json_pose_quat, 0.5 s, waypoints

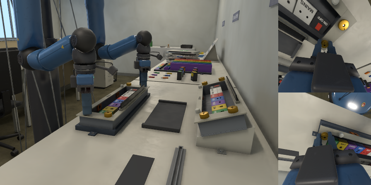R 348 -280 870, 0 0 -100, -54 84 0, 24. L 387 145 869, 0 0 -100, -55 83 0, 24. Base. Camera 751 -838 1118, -35 90 -27, 93 37 2
{"right": {"position": [0.348, -0.280, 0.870], "rotation": [0.001, 0.282, -0.959, -0.001], "gripper": 0.024}, "left": {"position": [0.387, 0.145, 0.869], "rotation": [0.000, -0.288, 0.958, 0.002], "gripper": 0.024}, "base": [0.000, 0.000, 0.000]}

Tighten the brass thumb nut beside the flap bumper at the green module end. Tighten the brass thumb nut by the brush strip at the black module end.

{"right": {"position": [0.349, -0.280, 0.870], "rotation": [0.001, -0.014, -1.000, -0.001], "gripper": 0.040}, "left": {"position": [0.388, 0.144, 0.870], "rotation": [-0.001, 0.009, 1.000, 0.000], "gripper": 0.039}, "base": [0.000, 0.000, -0.001]}
